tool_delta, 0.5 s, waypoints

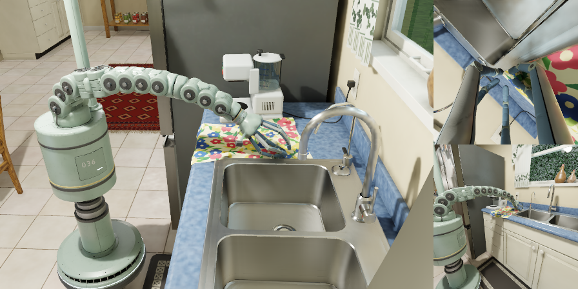R 235 739 1245, 79 59 -17, 22 0 98, 32, tips 0 -19 192, 20 -6 191, 13 18 192, -15 21 191, -20 -7 191. Camera 1707, -1 49 87, 100 2 0

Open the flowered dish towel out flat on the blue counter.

R508505499499501499483t500510500i490504500m494492500r504494500l510504500
